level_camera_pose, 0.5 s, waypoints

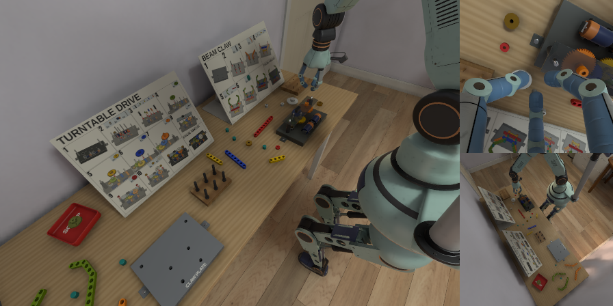R 300 512 784, 0 100 -1, -73 -1 -68, 21, tips 0 -18 146, 16 10 147, -16 9 147. Base. Camera 1355, -5 76 65, 100 6 0
R575628446500600499427499432021t500500500i500500500m500500500 B500500500

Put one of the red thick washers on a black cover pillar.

R583644459500600500419500441021
